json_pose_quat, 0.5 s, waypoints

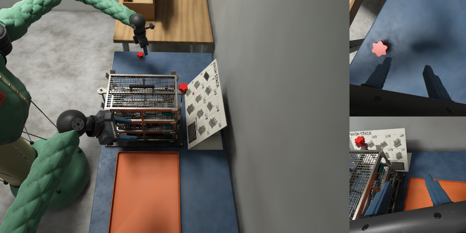R 700 -258 437, 76 20 -61, 25 -97 0, 60. L 743 479 134, 11 3 -99, 34 -94 1, 60. Base. Camera 784 -694 1221, 9 53 -85, 100 -8 5
{"right": {"position": [0.700, -0.258, 0.437], "rotation": [0.057, -0.891, -0.114, -0.435], "gripper": 0.060}, "left": {"position": [0.743, 0.479, 0.134], "rotation": [0.007, -0.983, -0.172, -0.059], "gripper": 0.060}, "base": [0.000, 0.000, 0.000]}

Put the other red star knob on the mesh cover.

{"right": {"position": [0.700, -0.257, 0.437]}, "left": {"position": [0.716, 0.549, 0.070], "rotation": [-0.004, -0.986, -0.165, 0.000]}}
